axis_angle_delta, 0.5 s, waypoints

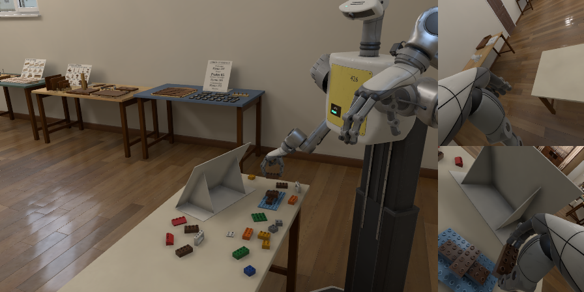R 140 -506 120, 0 0 -100, 81 -58 0, 58, tips 12 13 134, 26 87 136, 7 87 135, -11 46 60. L 401 450 667, 0 0 -100, -100 0 0, 104, tips 9 10 133, 25 -112 135, 6 -113 135, -11 -113 131. Base. Camera 940 1059 917, -29 -89 -34, -95 32 -2

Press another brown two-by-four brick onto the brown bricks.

right position: 0.5 3.4 -4.0; rotation: -0.01 -0.02 -1.00 6.2; gripper: 4.3; thumb: 0.1 2.8 -0.5; index: -0.1 -1.4 -0.1; middle: 0.0 -1.4 -0.3; ring: 0.0 0.0 0.0
left position: 0.0 0.1 0.0
base: 0.0 0.0 0.0
